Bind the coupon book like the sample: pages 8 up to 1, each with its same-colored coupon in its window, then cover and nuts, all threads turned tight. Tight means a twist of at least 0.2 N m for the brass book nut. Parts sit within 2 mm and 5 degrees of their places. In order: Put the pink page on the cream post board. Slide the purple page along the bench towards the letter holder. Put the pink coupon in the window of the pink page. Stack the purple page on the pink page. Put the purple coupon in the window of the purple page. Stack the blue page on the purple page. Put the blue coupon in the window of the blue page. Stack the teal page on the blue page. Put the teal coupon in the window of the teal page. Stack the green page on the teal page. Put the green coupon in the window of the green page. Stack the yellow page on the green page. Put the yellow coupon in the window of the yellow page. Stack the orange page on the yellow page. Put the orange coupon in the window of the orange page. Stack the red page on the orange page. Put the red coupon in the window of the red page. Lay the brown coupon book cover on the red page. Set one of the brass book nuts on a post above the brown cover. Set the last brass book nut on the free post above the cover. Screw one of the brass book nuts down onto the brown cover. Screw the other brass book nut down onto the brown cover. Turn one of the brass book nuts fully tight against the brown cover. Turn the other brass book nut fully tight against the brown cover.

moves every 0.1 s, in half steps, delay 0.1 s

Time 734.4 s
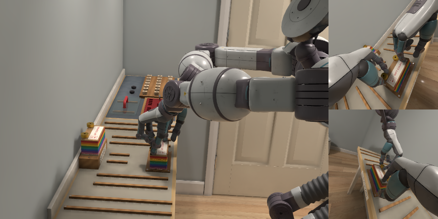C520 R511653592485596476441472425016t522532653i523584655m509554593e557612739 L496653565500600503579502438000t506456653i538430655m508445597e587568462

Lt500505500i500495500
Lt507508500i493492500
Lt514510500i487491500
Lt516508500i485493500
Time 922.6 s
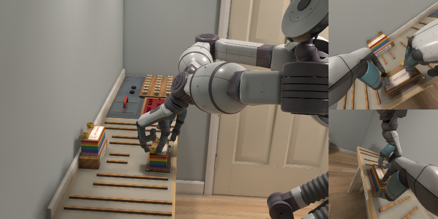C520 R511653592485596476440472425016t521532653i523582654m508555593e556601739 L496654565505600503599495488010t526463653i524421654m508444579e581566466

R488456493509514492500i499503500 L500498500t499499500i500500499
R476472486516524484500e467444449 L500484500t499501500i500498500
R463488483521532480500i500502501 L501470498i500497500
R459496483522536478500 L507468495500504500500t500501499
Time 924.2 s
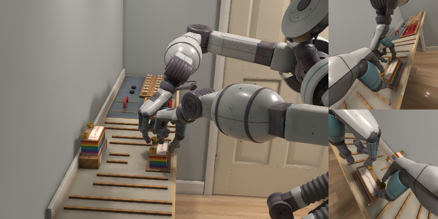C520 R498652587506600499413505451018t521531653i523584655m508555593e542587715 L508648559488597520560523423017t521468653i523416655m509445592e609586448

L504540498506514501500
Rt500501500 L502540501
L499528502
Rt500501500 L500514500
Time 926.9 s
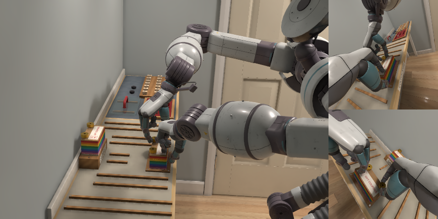C520 R498652587506600499409505458007t519537653i525576655m509554582e542587713 L508656559488596526551528419016t521468653i523416654m509446593e608588448

R500500500500518500500t507526491m500502498
hold
hold
R500500500501514498500e496488486 Li499499501
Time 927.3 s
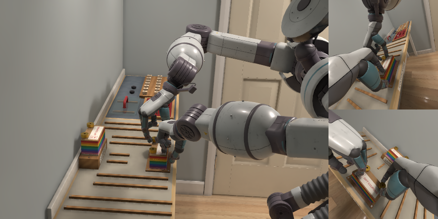C520 R498652587506600498405505469008t518537653i525577655m509556578e541587712 L508656559488596526551528419017t521468653i523416654m509446593e608588448

R500500500501526498500t509526491 Le498506499
R500500500502520501500
hold
R499500497500502500500
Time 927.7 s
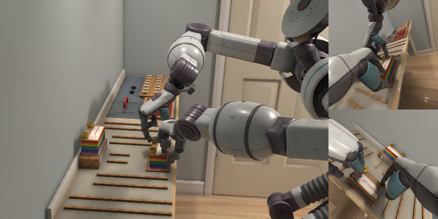C520 R498652588506600498402505481008t519538653i525576655m509556578e540585709 L509656559488596526551528419017t521468653i523416655m509446593e608589448

hold
R499500497501502498500t510526491
R499500497501512498500
R498500499500524500500
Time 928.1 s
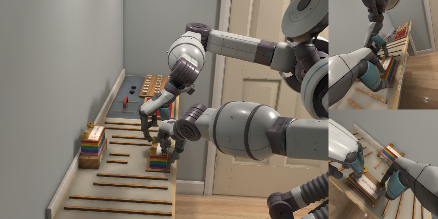C520 R498652588506600498402505483008t520538653i525576655m509556578e540585708 L508656559488596526551528419016t521468653i523417655m509446593e608589448

R499500497500518500500
R499500497
hold
hold
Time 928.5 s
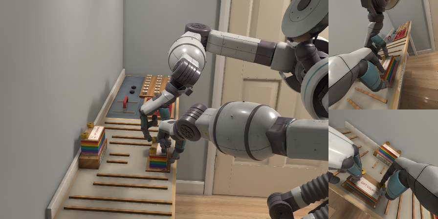C520 R498652588506600497400505493008t520538653i525576655m509556578e540585707 L508656559488596526551528419016t521468653i523417655m509446593e608589448

R501500498500514500500
R500500500500526500500t511526491i503476491
R501500498500520500500 Li500498500
hold
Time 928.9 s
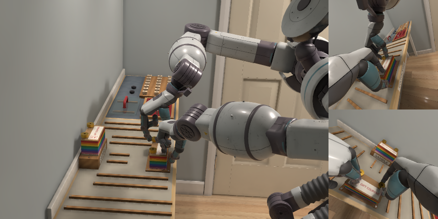C520 R498652588505600496400505504008t520538653i524576655m509556578e539585705 L509656559488596526551528419016t521468653i523416655m509446593e608589448

hold
hold
R500500500501508498500e499492495
R500500500501514498500e497490489
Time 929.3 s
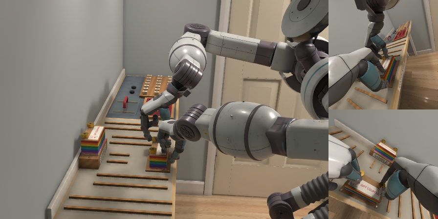C520 R498652588505600496400505505008t522538653i524576655m509556578e539585704 L508656559488596526551528419017t521468653i523416655m509446593e608589448

Li499498500
hold
Li499499500
hold
R500500500500504500500
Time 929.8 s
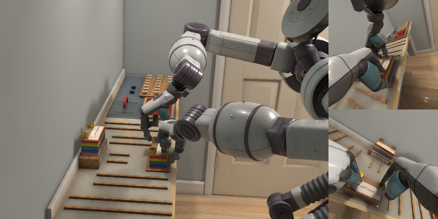C520 R498652588505600496401505510008t522538653i524576655m509556578e538584702 L508656559488596526551528419017t521468653i523416654m509446593e608590448

R500500500500510500500
R500500500501514498500
R500500500501510498500 Li499499501
hold
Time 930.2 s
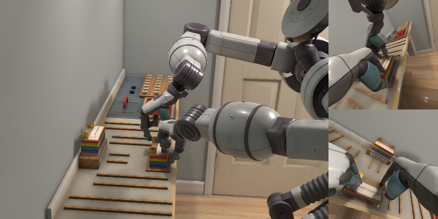C520 R498652588505600496401505515008t521538653i524576655m509556578e538584701 L508656559488596526551528419017t521468653i523416654m509446593e608590448

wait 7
Rt506513496i502487496
Rt501500500i500499500
Rt500499500i500501500
L500504500t500501500i499498500
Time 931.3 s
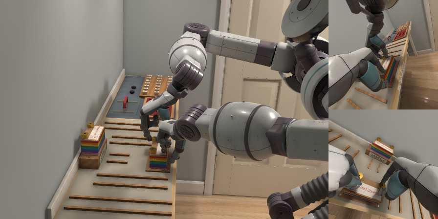C520 R498652588505600495402505517010t520537653i524577655m509556578e538584701 L509656559488596526551528419016t521468653i523416655m509446593e608590448

Rt501500500i500500499 L500488500
R499498502 L499468502498498499500
R500482500t500497500i499503500 L496460502495484497500
R502466501t501495500i499506500m500499505 L496466502493470496500i500501500
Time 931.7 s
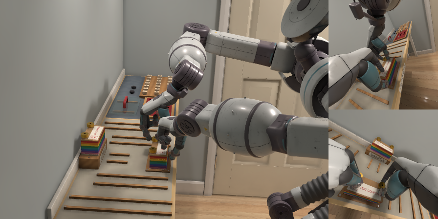C520 R498651588505600496402506517011t521535653i524578655m509556578e538584701 L508651559488596525553527420018t521469653i522415655m509446593e609589448

R508466502502494501500i499506500m500498508 L494478506493462496500
R514478504502488504500t501498500i500503500m500499506 L492488507493460496500
R518490506500478507500m500499508e510486527 L489494507494456494500e482486508
R522496506498464511500t500501500m500500507e516492544 L486498508493450492500e471484511
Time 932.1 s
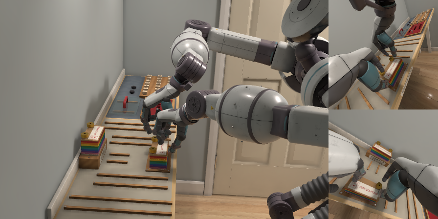C520 R501645589502600497400503508018t521531653i523584655m509554586e539580704 L506647560487598516577520440018t521469653i522415655m509446593e608583449

R524500507499454513500e521502556 L488498509493448492500e458476520
R523502509498450515500e524510562 L488498509495448493500e454470524
R520500509495448516500m500500502e527516569 L486498508495446493500e443468530
R520500509492448514500e531524574 L487500506496446491500
